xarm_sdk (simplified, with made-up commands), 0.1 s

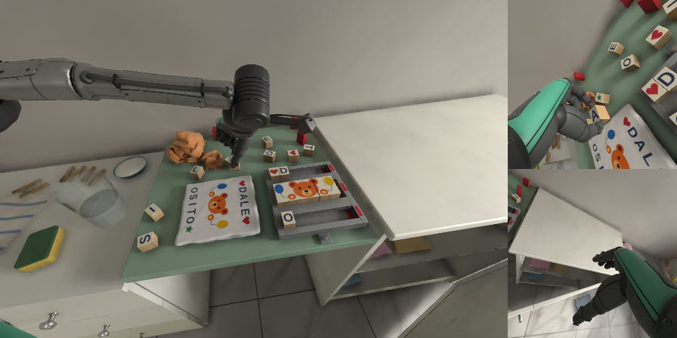R 353 -408 312, 0 0 -100, 100 0 0, 96, tips 15 -12 123, 21 106 124, 4 106 125, -13 107 122, -28 104 102. L 531 175 83, -10 33 -94, -95 -30 0, 13, tips 15 -26 124, 15 -65 125, 6 -43 64, -9 -41 58, -21 -41 52. Base. Head 15 28. Camera 211 23 377, 68 22 -69, 24 -97 -7
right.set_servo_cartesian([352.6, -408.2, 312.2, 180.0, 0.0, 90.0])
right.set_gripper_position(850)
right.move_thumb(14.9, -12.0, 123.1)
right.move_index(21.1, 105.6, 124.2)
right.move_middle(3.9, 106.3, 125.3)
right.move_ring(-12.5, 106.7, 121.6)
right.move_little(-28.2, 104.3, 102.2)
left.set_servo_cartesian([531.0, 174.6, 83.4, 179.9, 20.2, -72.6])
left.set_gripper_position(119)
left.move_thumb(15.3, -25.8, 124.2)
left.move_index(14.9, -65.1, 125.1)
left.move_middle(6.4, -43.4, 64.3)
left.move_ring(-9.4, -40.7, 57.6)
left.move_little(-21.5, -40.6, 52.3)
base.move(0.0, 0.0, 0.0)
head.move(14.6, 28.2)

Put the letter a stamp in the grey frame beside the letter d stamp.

right.set_servo_cartesian([353.1, -408.1, 311.9, 180.0, 0.0, 90.0])
left.set_servo_cartesian([548.3, 105.5, 82.9, 179.9, 19.7, -71.1])
left.set_gripper_position(0)
left.move_thumb(16.3, -40.2, 120.1)
left.move_index(16.9, -51.2, 121.1)
left.move_middle(6.4, -44.4, 62.6)
left.move_ring(-10.5, -41.6, 56.8)
left.move_little(-21.5, -41.5, 51.5)
base.move(0.0, -0.1, 0.0)
